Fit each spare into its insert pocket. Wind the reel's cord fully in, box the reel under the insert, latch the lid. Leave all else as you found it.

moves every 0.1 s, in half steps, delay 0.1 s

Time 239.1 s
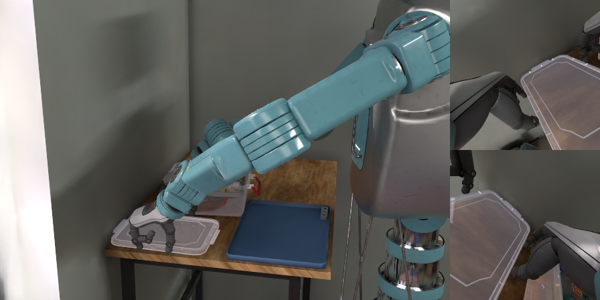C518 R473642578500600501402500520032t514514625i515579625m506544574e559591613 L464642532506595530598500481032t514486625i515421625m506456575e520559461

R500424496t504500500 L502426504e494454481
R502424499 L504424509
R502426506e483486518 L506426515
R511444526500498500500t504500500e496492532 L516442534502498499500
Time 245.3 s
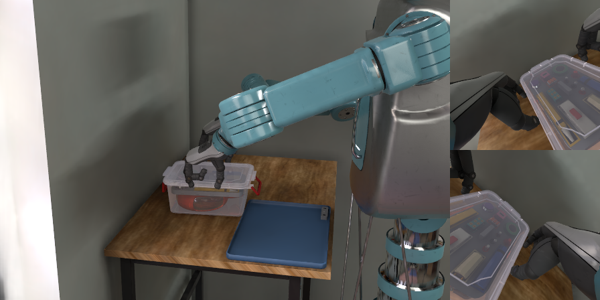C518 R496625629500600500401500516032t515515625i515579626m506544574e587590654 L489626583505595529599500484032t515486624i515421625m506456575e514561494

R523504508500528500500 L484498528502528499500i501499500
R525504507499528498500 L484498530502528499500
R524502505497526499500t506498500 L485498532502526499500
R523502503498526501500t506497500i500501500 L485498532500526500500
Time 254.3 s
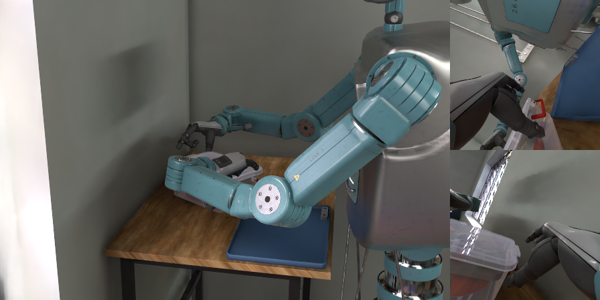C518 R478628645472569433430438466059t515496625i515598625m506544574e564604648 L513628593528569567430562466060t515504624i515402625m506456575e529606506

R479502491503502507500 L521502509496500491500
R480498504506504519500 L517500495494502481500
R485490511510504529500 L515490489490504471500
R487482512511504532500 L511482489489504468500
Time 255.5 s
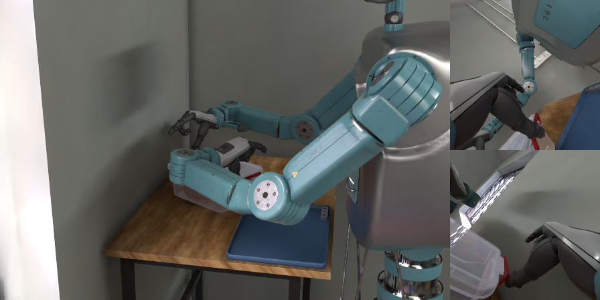C518 R471618644451564442448424460060t515496624i515598625m506544574e563605645 L519618594549564559449576460060t515504624i515402625m506456575e528605507

R495498504 L505498496
R492500506t501502500i500496500 L508500494500500500500t499496500i500503500
R494502502504496500500t501508500i500490500 L506504498496494500500t499491500i500508500
R501506497512490502500t500511500i500487500 L501506502490488502500t500488500i500512500
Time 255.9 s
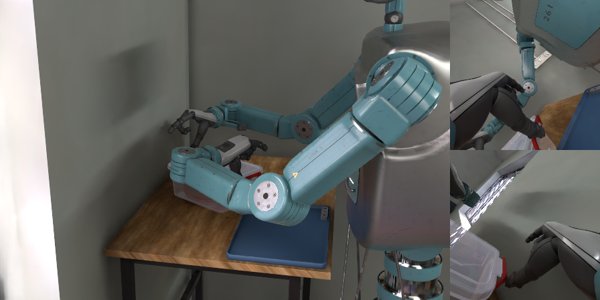C518 R470617644451564441449424460059t515497625i515597625m506544574e562605646 L520617593549564559449576460059t515503624i515403625m506456575e529605507

R502504495518484501500t500511500i500487500 L498506505484482504500t500488500i500511500
R503506492520482501500t500511500i500488500 L499506507483478505500t500488500i500511500
R503506492522480500500t500510500i500494500 L499506509481476506500t500497500i500503500
R503506492522480500500t500499500i500499500 L499506507481476506500t501487499i501513499m500500498
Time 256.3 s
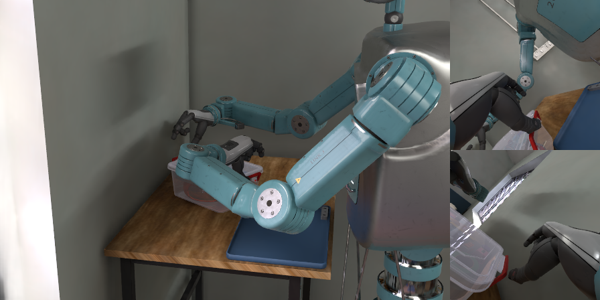C518 R471618644456570444454429447038t515509625i515581625m506544574e559601648 L520619594540571558453570447038t515489624i515417625m506456575e531608502

R503504492522480502500t501506499i501491499m500500499 L499506507483474505500t500498500i500503500m500500499
R503506492524480501500t500499500i500498500m500500501 L499506507482474503500t500497500i500503500
R504506494523480499500t500504500 L498506505480474504500m500500501
R503506497522480500500t500508499i500494499m500500499 L498506505481476506500
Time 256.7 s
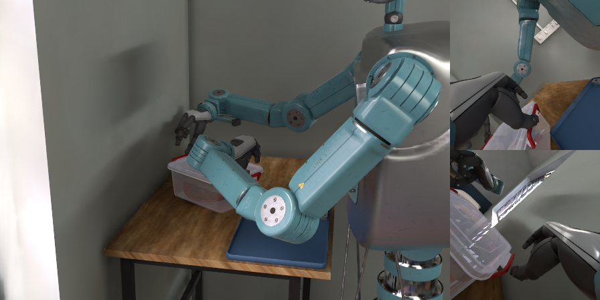C518 R472620642463579450463439430029t516515624i516574625m506544574e556596650 L519620596527580553462560430028t515483624i515424625m506456573e532609497

R503506497522480502500t500503500i500502500m500499500 L497506503483476505500
R503506497522480502500m500499500 L497506503483476505500e493494483
R503506497522480500500i500505501m500500501 L499506503481474506500
R503504497522480500500 L499504503481476506500
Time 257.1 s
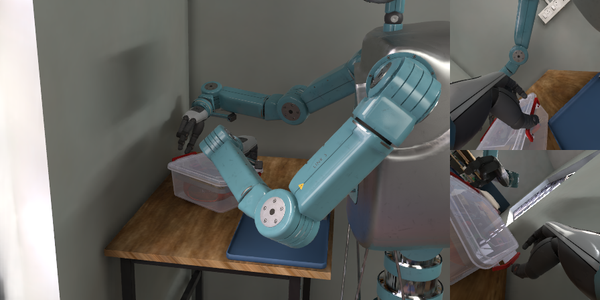C518 R473622642470586459475451416026t515518624i515575625m506543574e552591651 L518622596515588545474548416028t515483624i515423625m506456574e531609493

R504504498520482501500t500499500 L498504501484480504500
R502504499515486500500 L497502499488484503500
R500502500 L500502500494490502500
R500502500 L500500500498496501500
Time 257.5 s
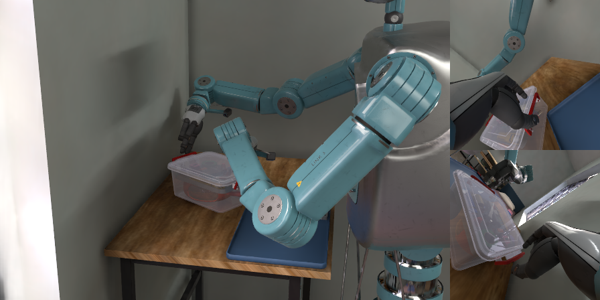C518 R474623642474591467486463408028t515517624i515577625m506543574e549587651 L517623596506593536486537408029t515483624i515423625m506456574e530608493

hold
L500500500
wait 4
L502500499
hold
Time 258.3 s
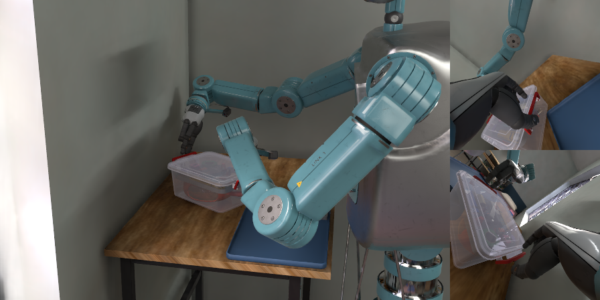C518 R474623642475591468487464408028t515517624i515577625m506543574e548586651 L517623596505593536487536408029t515483624i515423625m506456574e530608493

hold
hold
R500500500501498502500t500505500i500495500 L500502504494492500500t500502500i500498500
R501498502503496501500 L500502511487484501500
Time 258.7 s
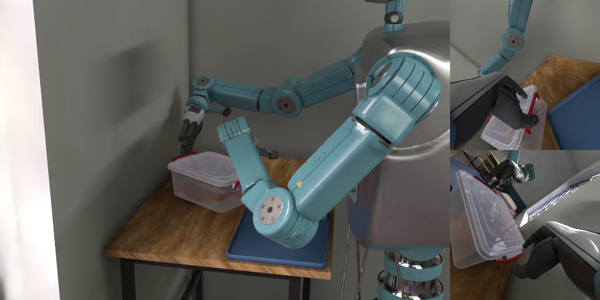C518 R474623642475591468487464408028t515517624i515577625m506543574e548586651 L517623596505593535488535407029t515483624i515423625m506456574e531608493

Rt500505500i500495500 L499500513486480502500
R501500502503496501500t500504500i500495500 L498502512483480501500
R503500501503494503500t500501500i500498500 L501504508485486500500
R501496502504490505500t500507498i500492498m500500499 L500506504487494501500
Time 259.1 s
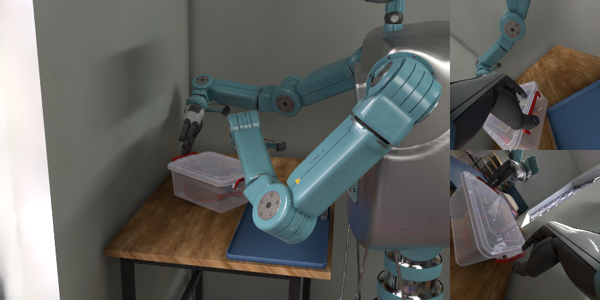C518 R474623642475592469490466407019t515523624i516571626m506543574e548585651 L517624598500597525500525403031t515485624i515422625m506456574e530608497

R502496504504488505500t500501500i500498500m500501500 L501508502489500500500
R501496502506488504500t500505499i500494499m500500499 L501510502489500500500
R501498502506488504500t501513497i502487497m500500497 L501510502487500501500
R501496502506488504500t500501500i500499500m500500501 L498510501487500501500t500499500i500501500
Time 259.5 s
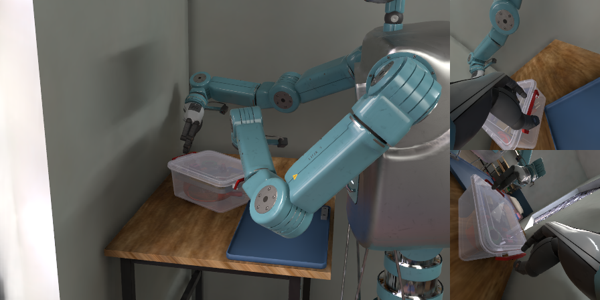C518 R474622642474592470499469405013t515527624i516566625m506544574e546583651 L517625599500598517502517402031t515485624i515422625m506456574e529607500

R502498504505490502500t499496501i499505501m500500501 L498512501491502499500
R500498504503490503500t499492502m500500502 L498514501495504498500t500497500i500503500
R500498504503490503500i499505501 L498514501497508499500t500497500
R499498503503492503500 L496514502496510500500t501487498i502513499m500500498
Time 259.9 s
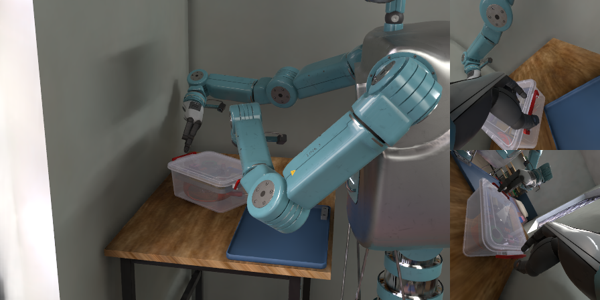C518 R474622643474592471507472404014t515526624i515567625m506544574e544579650 L517625599500599514499514401029t515483624i515423625m506456574e528605503

L496512500496512500500t502476494i503524495m500500497
R499500503 L496512500496514500500t502469491i504531491m500500497
L496514500496514500500t501478494i503526493m500500497
L494512500494514500500t497516504i499490503m500500502
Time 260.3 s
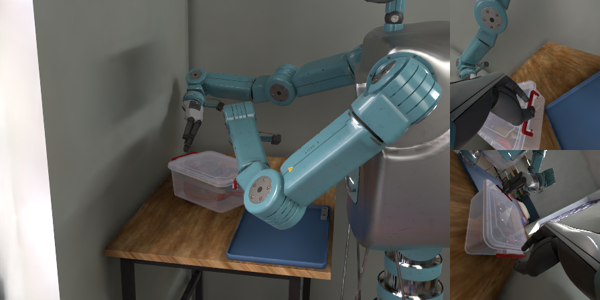C518 R474621644474592472510473404016t515525624i515568625m506544574e543577650 L517625600501599514491514401002t519464621i516439622m506456571e526604503

L494512500496514502500t494522504i498484504m500500502
L492512501498512501500t493522504i498483504
L493508499508508499500t496514501i498480503m500500502
L495500498518502497500t500501500i498479502
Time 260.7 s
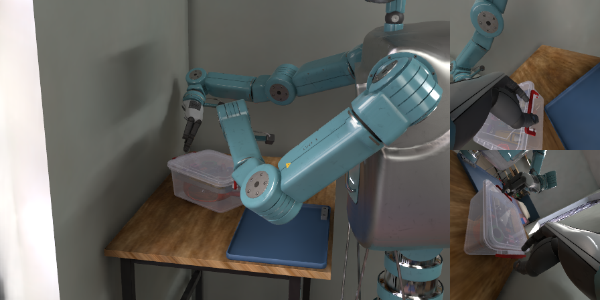C518 R474621643474592472510473404016t515525624i515568625m506544574e543577650 L516624600502599514482514403024t514484625i516434624m506456573e525602505

L497494497524498495500t501496499i498482501
L498486496524498496500i500498499
L497488499516496498500i501507500
L496494502t501497500i501510500
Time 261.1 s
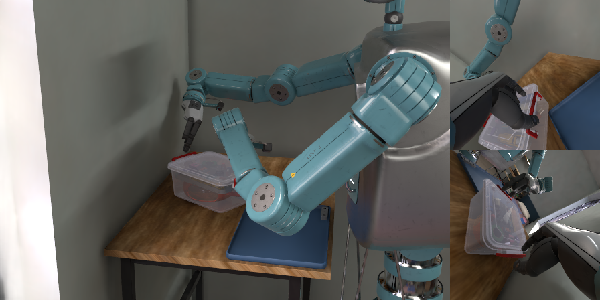C518 R474621644474592472510473404016t515525624i515568625m506544574e543577650 L516623600505595530483530406032t515483624i514416626m506457574e528605500

Lt500497500
hold
Li500501499
Lt499496499
hold
Lt498496499
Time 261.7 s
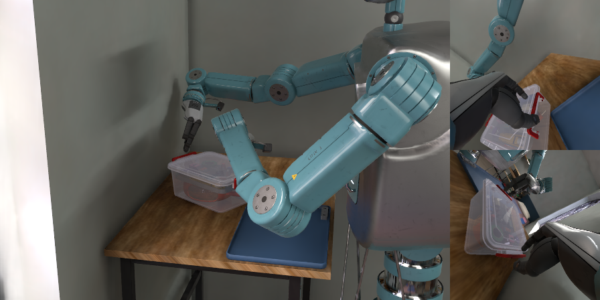C518 R474621644474592472510473404016t515525624i515568625m506544574e543577650 L515622600505595531485531406027t516483625i515425625m506457574e528606499

hold
hold
R495494504503500501500 L499500503t497497500
R489488509504500500500
R487484510504500500500 L499500503
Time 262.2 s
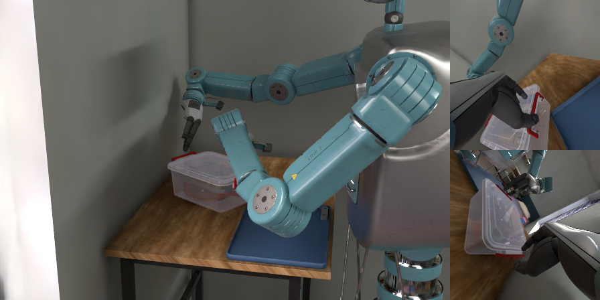C518 R474621644473592473510474404016t515525624i515568625m506544574e543577650 L515622600505595531485531406026t516481624i515425625m506457574e528606499

R490488508504500500500 Lt499499500i500501500
R505510496 L499500503500502500500t500496500i500503500
R522534480 L499500503500506500500t500492499i500507499m500500497
R534546473 L499502503500506500500t500488498i501510499
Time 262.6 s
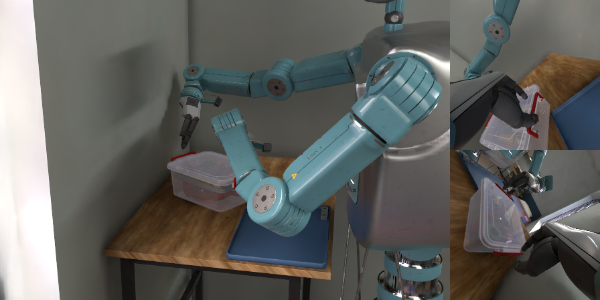C518 R473621644473593475510477403016t515525624i515568625m506544574e541574650 L515622601506595531484531406024t516481625i515427625m506457574e528606500

R535544470 L499500503503506501500t499501500i500498501m500500501
R530536473 L498498501503506501500t498504500m500500502
R520526481t502504500 Lt497505501i499494501
R511518491502498495500 Lt496502500m500500501
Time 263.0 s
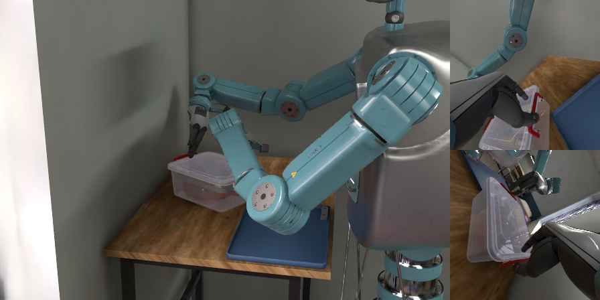C518 R478625640471592475509477403018t513521625i515565624m506544574e550589651 L515622601507595531480532408025t518481625i515427626m506457574e528605500

R502510499507498495500t503507499i500504501 L494502502
R496506502509500496500t504508499i500504501 Lt495499499
R496506502t505509499i501504501 Lt494498499
hold
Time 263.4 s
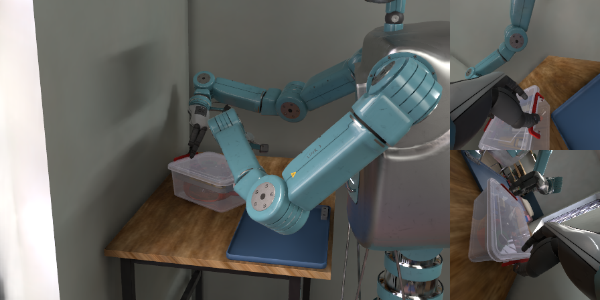C518 R478625640472594478509480403018t513522625i515568625m506544574e551589651 L515622601507595531480532407026t518483624i515426626m506457574e527605500

R499508498502500499500t505508499i500503501 Lt493498500
Rt505508499 Lt492497500
hold
Lt492496499
Rt505509498 Lt491497499i500499500
R499508498499500498500i499502501 L499504498494492500500
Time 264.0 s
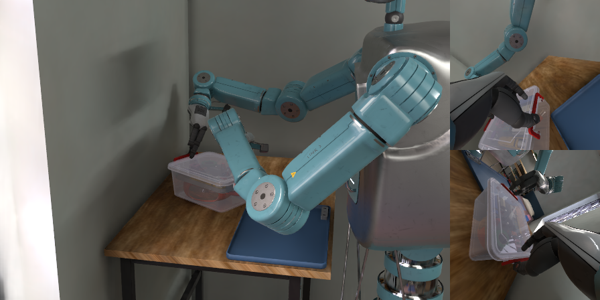C518 R478625640472594478509480402017t514524625i516569626m506544574e551589651 L515622601507595531480532407026t517482625i515426626m506457574e527605500

R497510499497498497500 L507508495484480502500
R496510500495498498500i499501500 L507510495482480503500t492497499
R494510500495498498500t505508498 L502510499484488504500
R494510502495500498500i500499500 L500508500486494502500t498500499
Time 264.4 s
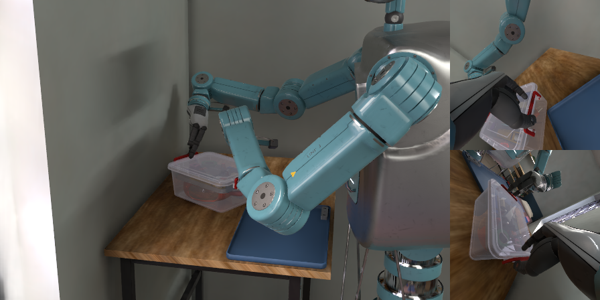C518 R478625641473593475510477403016t515526624i515571626m506544574e549588651 L516624600503597522490522403024t510480624i515425626m506457574e528605500

R494510502495500498500i500498500 L501508502486496502500t500500499
R494510500496500500500t504505499i500496499 L501510502486498502500t502501500
Ri500495499 L501510502487498501500t503501501i500499500
R497508499t503504500i500494499 L500512500489498500500t504501501
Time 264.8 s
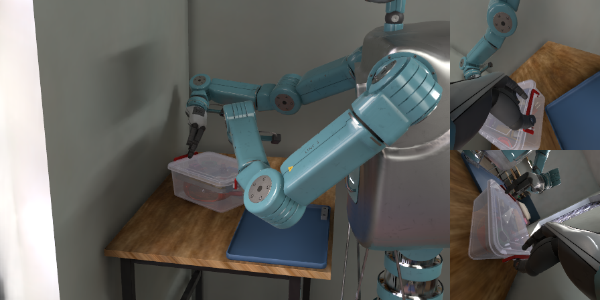C518 R477625641473592471511473404015t517528623i515572626m506544574e547584650 L517624600500599513492513401024t510480623i515425626m506457574e526603504

Rt501502500i500496499 Lt504501501
Rt499502500i501493499m500500499
Rt499506499i502490498m500500497
Rt499505499
Rm500500497 Li500498500
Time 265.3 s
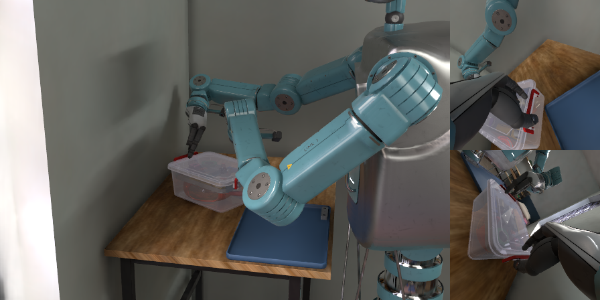C518 R477625641473592471511473404015t516528624i515571626m506544573e547584650 L517624600500599511493511401026t514482625i515425625m506457574e526602505

Rt500503499i501492498m500500497
R498506501i501493499m500500497 L501512497499500498500t500503500i500496500
R497500503m500500497 L502506495506498500500i500495501
R497492503t501504499i501492499m500500497 L502500495513496499500
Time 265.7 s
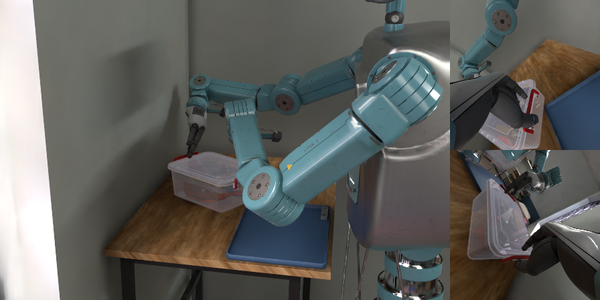C518 R477625641473592471511473404013t515529624i515570625m506544569e547584650 L517624600500599511493511401027t515482625i515424625m506457574e526603505

R497486503m500500497 L503494497517496499500
R496482502t500495501i499503501m500500503 L502488495519496499500t501500500
R496482502t500493502i499505501 L502488495521498498500i500501500
R496480502t500491502i500508501m500500504 L500484496517498499500t501505500i500497500
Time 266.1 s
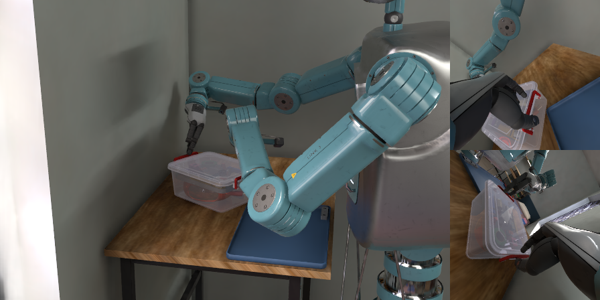C518 R476623642474592472511473404008t515531623i516563625m507543567e546583651 L517623599501597523496523403031t515484625i515420626m506457574e529606500

R499468503t500489500i500511500m500500502 L501472497t500510500i500492500
R501450502t500486500i500514500m500500502 L500456496t500515500i500486500
R504436500t500483500i500517500m500500504 L495440487t500517500i500484500
R510434498t500482500i500517500 L490436476t500517499i500485499
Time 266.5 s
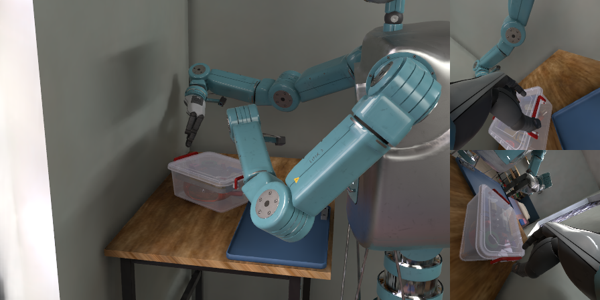C518 R476616642473592472511474404027t515518625i515577626m507543571e546582651 L517617599500595530497530405044t515493625i515412626m506457574e529607497

R514442497t500482500i500518500e512496519 L486446460t500514498i500488497e471474473
R516456498t500482499i500516499e514496524 L484458455e475476461
R512470497t500487498i500512498e512496519 L484470457
R507482497e506498510 L486478467
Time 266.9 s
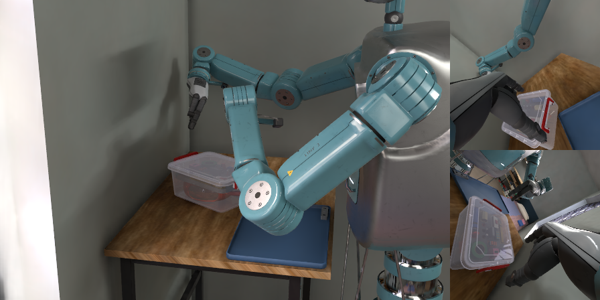C518 R479603642473592472511474404061t515495625i515600626m507543574e548581655 L514605591500595530497530405069t515511623i515398625m506457574e523602493

L491486478
L495492487
L498496494
R500500500
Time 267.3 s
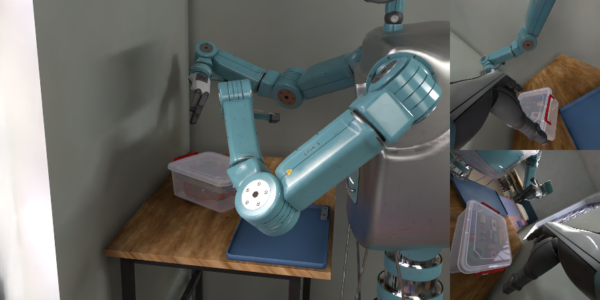C518 R480601641474592472511474404072t515488623i515606624m507543574e549581656 L512602586500595530497530405070t515512623i515398625m506457574e522600489

hold
L500502500502500499500
hold
hold
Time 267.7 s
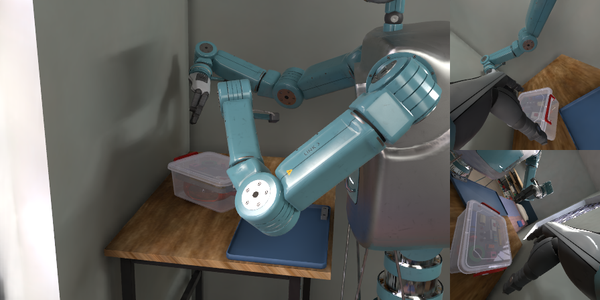C518 R480601641474592472511474404072t515488623i515606624m507543574e549581656 L512602586501595531497531405070t515512623i515398625m506457574e522600488

hold
L500500500
hold
hold
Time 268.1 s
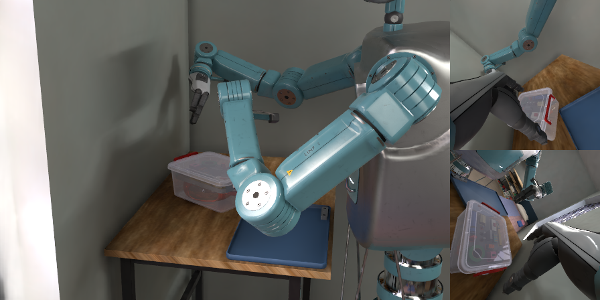C518 R480601641474592472511474404072t515488623i515606624m507543574e549581656 L512602586501595531497531405070t515512623i515398625m506457574e522600488

hold
hold
hold
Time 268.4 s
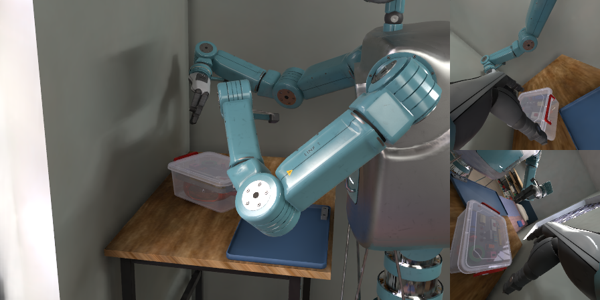C518 R480601641474592472511474404072t515488623i515606624m507543574e549581656 L512602586501595531497531405070t515512623i515398625m506457574e522600488

hold
hold
hold
hold
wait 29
done
